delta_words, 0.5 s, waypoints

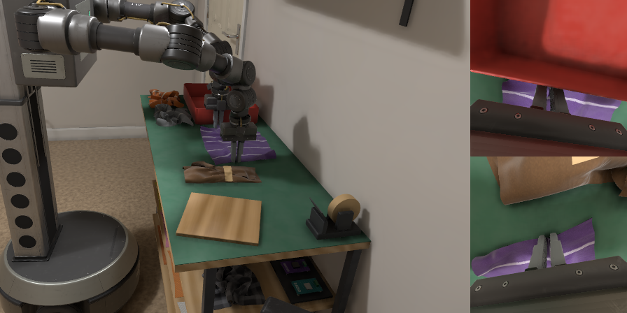R 53 595 1196, 0 100 1, -97 0 -25, 8. L -19 595 1479, 0 100 0, 97 0 25, 8. Base. Camera 608, 4 44 90, 100 -8 0

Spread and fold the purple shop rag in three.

R right 6 down 2 away 2 tipaway 0 close 1 L right 6 down 2 away 2 tipaway 0 close 1 B500500500
